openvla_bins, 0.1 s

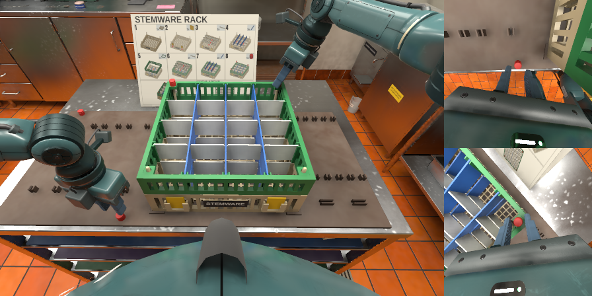R 166 -196 629, -29 50 82, 51 -64 57, 28. L -238 127 476, 0 67 74, 96 20 -18, 28. Base. Head 0 48. Camera 504, 0 -67 -74

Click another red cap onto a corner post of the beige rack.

128 128 128 128 128 128 65 128 134 135 128 128 128 66 128 128 128 128 128
